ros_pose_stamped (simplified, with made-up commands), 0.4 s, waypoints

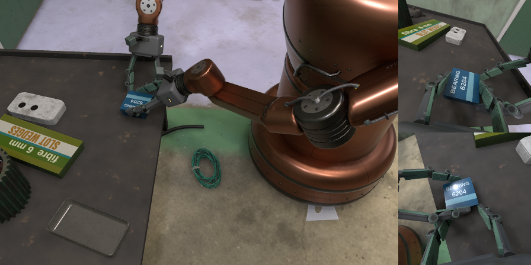R 310 -556 23, 50 12 -86, 24 -97 0, 75. L 364 -540 39, 19 -80 -57, -97 -23 1, 80. Camera 951 -13 861, -54 -29 -79, -47 88 0
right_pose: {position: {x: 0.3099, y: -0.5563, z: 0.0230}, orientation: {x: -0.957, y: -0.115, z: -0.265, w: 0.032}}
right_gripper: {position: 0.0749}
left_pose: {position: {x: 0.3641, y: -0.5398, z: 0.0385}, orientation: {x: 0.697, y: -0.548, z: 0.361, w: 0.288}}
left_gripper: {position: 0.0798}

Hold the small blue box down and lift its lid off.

right_pose: {position: {x: 0.3101, y: -0.5563, z: 0.0224}, orientation: {x: -0.957, y: -0.115, z: -0.266, w: 0.033}}
right_gripper: {position: 0.0729}
left_pose: {position: {x: 0.3643, y: -0.5402, z: 0.0532}, orientation: {x: 0.697, y: -0.548, z: 0.361, w: 0.288}}
left_gripper: {position: 0.0770}
